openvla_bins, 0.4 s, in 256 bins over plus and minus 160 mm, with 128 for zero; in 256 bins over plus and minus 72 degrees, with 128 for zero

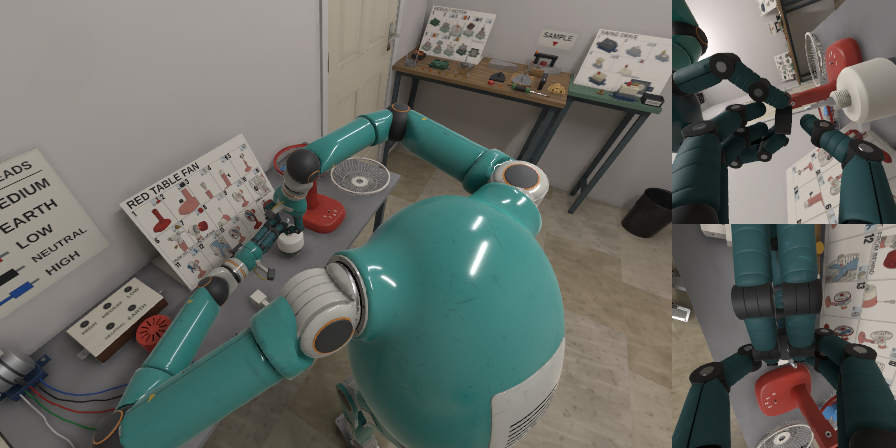R -147 4 845, -33 54 77, -78 -62 10, 22, tips 0 -20 145, 12 19 146, -12 20 146. L -156 14 848, 52 -60 61, -32 52 79, 33, tips 0 25 145, 12 -26 146, -12 -24 146. Base. Camera 796, 2 -70 -71

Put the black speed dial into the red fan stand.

128 128 128 128 128 128 15 128 128 128 128 128 128 128 128 128 124 133 123 128 128 128 73 128 128 128 128 131 128 128 128 128 128 128 128
